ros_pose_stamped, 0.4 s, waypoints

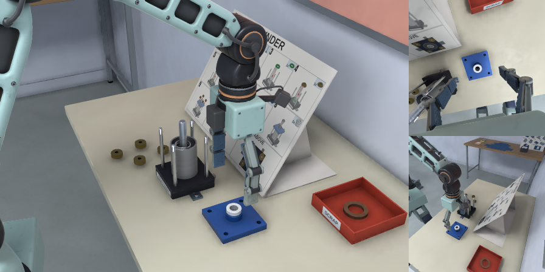R 463 153 903, -1 0 -100, 22 -97 -1, 117. Base. Camera 256 -566 1474, 17 83 -54, 98 -21 -1
pose: {position: {x: 0.4631, y: 0.1527, z: 0.9032}, orientation: {x: -0.994, y: -0.113, z: 0.006, w: 0.002}}
gripper: {position: 0.1165}
base: {forward: 0.0000, left: 0.0000, turn_left: 0.000}

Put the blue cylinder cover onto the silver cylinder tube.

pose: {position: {x: 0.4653, y: 0.1497, z: 0.8640}, orientation: {x: -0.994, y: -0.112, z: 0.003, w: 0.001}}
base: {forward: 0.0000, left: 0.0002, turn_left: 0.000}
